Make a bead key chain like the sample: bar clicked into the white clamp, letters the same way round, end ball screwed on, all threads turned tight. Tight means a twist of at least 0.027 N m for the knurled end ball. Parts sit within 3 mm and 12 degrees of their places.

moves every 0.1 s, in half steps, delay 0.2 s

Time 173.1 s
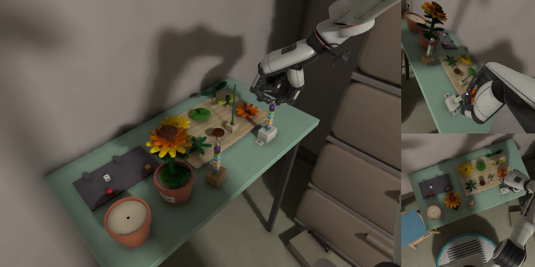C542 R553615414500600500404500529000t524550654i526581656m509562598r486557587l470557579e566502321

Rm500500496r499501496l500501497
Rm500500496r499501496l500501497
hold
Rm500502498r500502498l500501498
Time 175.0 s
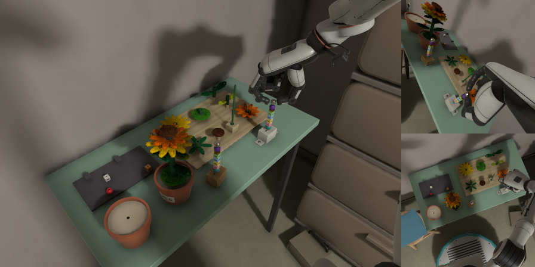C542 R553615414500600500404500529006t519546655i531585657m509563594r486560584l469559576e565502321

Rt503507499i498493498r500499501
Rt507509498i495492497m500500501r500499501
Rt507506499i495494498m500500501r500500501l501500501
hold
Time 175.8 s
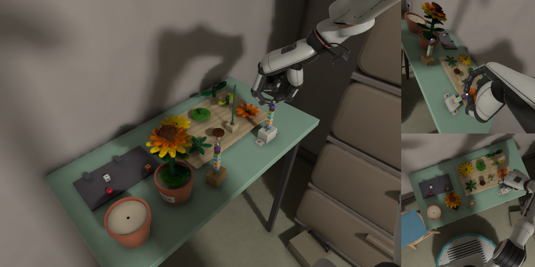C542 R553615414500600500404500529000t515555655i535577657m509563598r486559587l469558579e565502321

Rt509505497i495495497
Rt508506497i496495497m500500501
Rt507506497
Rt504499500i499501500
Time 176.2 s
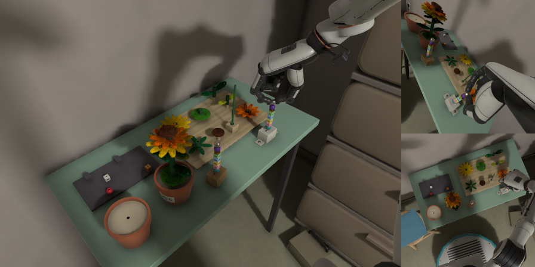C542 R553615414500600500404500529000t520552655i529580657m509563598r486559587l469558579e566502321

Rt502497500i499503500
Rt501495500i499505500
Rt498496500i501504500
Rt493499500i506501500
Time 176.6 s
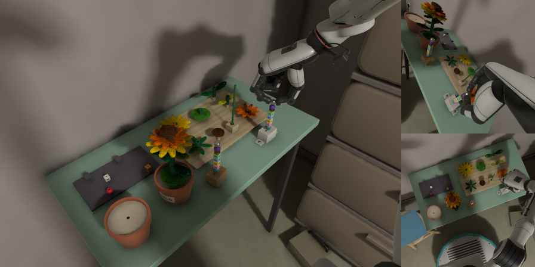C542 R553615414500600500404500529002t525549655i526582657m509563599r486559587l469558579e566502321

Rt488503500i511497500
Rt488506500i512494500r500500501l500500501
Rt493507499i507494499
Rt500507499i500493499
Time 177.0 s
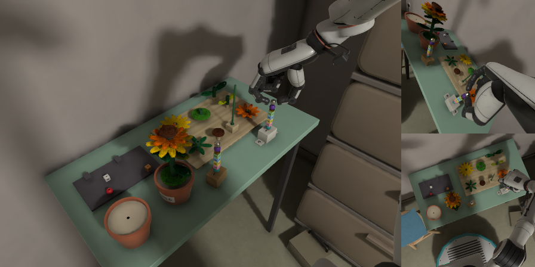C542 R553615414500600500404500529005t518547655i532584657m509563599r486559587l469558579e565502321

Rt505508498i495492497
Rt506508498i494492497
Rt506504499i496495498
Rt506504499i496496498
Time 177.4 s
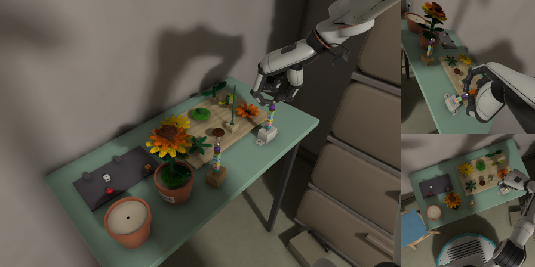C542 R553615414500600500404500529000t513555654i537576656m509563599r486559588l469558580e565502321

Rt507503498i496496497
Rt508504497i496496496
Rt508504497i496496497
Rt508505497i495495497
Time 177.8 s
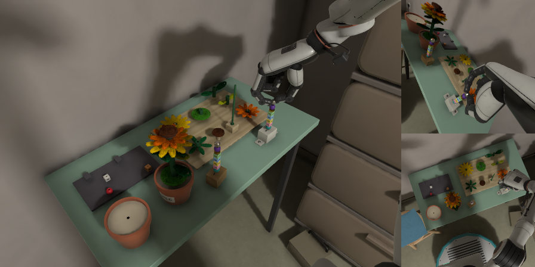C542 R553615414500600500404500529000t516554655i534578657m509563599r486559588l469558580e565502321

Rt508506497i496495497
Rt507506497i497494497
Rt506507497i499494497
Rt503498500i499502500
